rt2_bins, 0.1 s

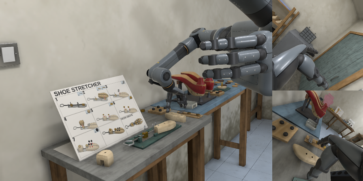R 310 -397 71, -1 0 -100, -80 -60 1, 96, tips 17 -12 122, 29 106 124, 6 107 124, -13 40 66. L 375 424 429, 88 -48 -5, -48 -88 1, 96, tips 17 13 122, 29 -106 123, 6 -107 125, -18 -107 121. Base. Camera 532 894 465, -1 -98 -22, -100 3 -6

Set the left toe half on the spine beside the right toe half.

0 128 127 125 128 128 128 52 128 132 128 128 124 128 128 125 128 128 128 128 128 128 128 128 128 128 0 128 128 128 128 128 128 128 128 128 128 128 128 128 128 128
